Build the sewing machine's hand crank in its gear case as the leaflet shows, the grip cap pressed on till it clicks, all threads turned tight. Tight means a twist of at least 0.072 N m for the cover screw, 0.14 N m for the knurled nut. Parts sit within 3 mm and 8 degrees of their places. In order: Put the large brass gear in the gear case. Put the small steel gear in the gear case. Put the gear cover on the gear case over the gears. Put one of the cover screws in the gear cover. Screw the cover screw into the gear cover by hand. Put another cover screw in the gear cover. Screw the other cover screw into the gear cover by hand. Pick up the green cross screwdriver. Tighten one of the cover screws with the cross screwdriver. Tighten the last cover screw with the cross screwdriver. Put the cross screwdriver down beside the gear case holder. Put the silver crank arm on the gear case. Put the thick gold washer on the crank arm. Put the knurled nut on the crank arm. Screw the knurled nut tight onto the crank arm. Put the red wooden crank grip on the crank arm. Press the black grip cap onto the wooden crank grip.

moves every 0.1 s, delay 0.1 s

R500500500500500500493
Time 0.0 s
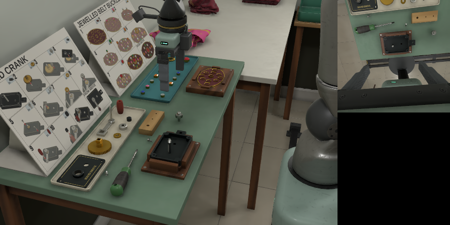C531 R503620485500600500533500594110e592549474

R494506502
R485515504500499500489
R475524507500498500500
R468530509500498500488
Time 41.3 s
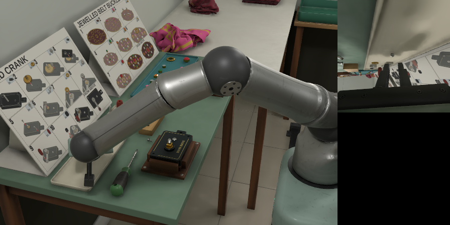C531 R446676493488558580401500486019e529592440

R501512500494496499500
R500511499
R500508500
hold
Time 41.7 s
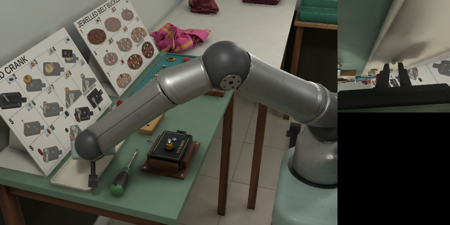C531 R447681493486564576402500481019e529592441

hold
R500500500499500500482
hold
hold
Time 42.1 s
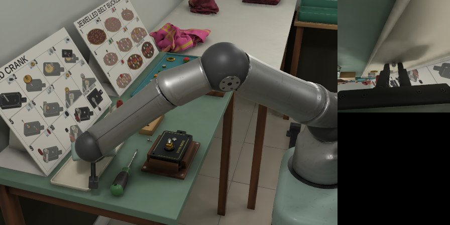C531 R447681493486564575402500481008e529591442

hold
hold
hold
R506492498495496498500
R513485496489491497500
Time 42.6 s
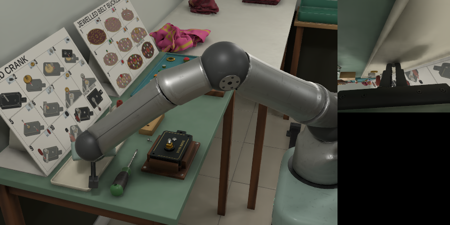C531 R448680492485567573402501479008e530588443

R522485494482486495500
R527490492477482491500
R530491492475481489500
R530491491475480487500
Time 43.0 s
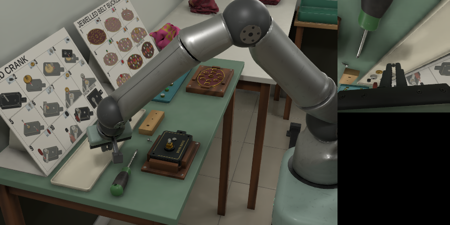C531 R459675489479588544411501455008e544569461

R529491491476480485500
R528491491477480484500e516489542
R527491490478480482500
R527491490480480480500
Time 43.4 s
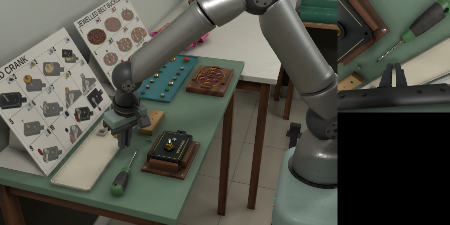C531 R472671485494600507429501429008e551563480

R527492491482480479500
R528493490483480477500
R527494489485480476500
R524495490487481477500
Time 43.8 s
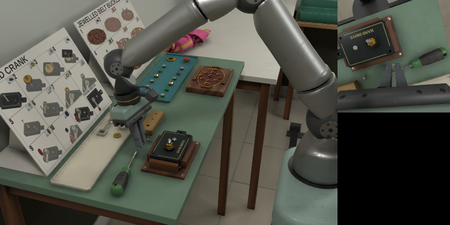C531 R484667481529595486455501411008e546568489

R517502493492487483500
R508508498497494491500
R503507499
hold
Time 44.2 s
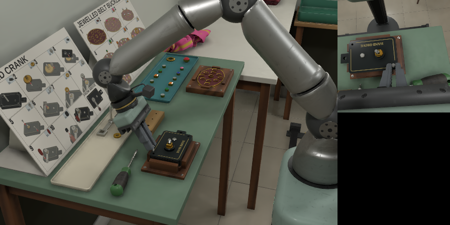C531 R489669479546588484466500406008e541573491

hold
R500500500
hold
R500504500
R500507500499499499500
R500506500
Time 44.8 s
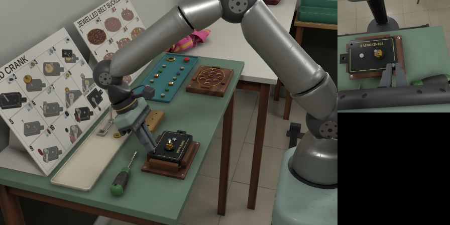C531 R489670479546587484466500406008e540573491

R500502500500500500500
hold
hold
R500502501
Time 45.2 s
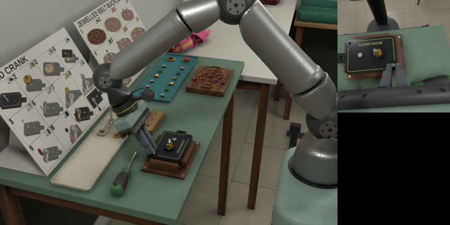C531 R489671479546587484467500406008e540574491

R500504500
hold
hold
hold
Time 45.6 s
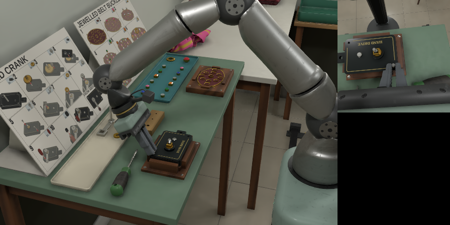C531 R489672479546587484467500406008e539574491

R500500500500500500510
hold
hold
hold
R500500500501501504500
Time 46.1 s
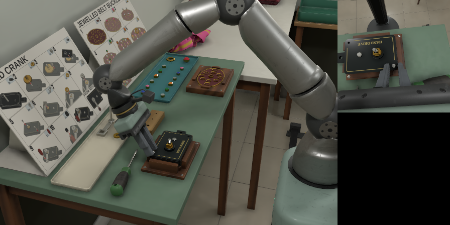C531 R489672479546587484467500406018e539574491

R501498500504503510500
R502497500506505515500
R502498499507506518500
R501499500508505519500
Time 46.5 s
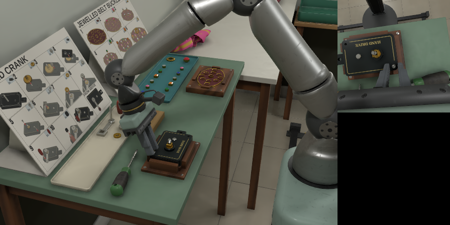C531 R490671479526596489460500408018e550565488

R500501500509505518500
R500502499507505515500
R500501499505503511500
R500500500503502507482
